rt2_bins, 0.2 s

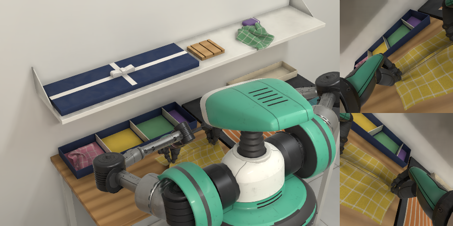R 499 -240 831, 0 0 -100, 100 -1 0, 0, tips 18 38 125, 23 53 125, 6 48 126, -10 42 56, -22 41 51. L 504 -51 829, -1 0 -100, -100 2 1, 0, tips 14 -36 125, 23 -47 125, 4 -46 125, -10 -42 57, -22 -42 51. Base. Camera -683 749 2119, 66 -44 -60, -55 -83 0

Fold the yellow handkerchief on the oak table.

0 117 128 156 128 132 131 255 128 128 128 128 128 128 128 128 128 127 129 127 128 128 128 115 128 155 128 131 129 255 128 128 128 128 128 128 128 128 128 128 127 127 128 128 128 128 128 128
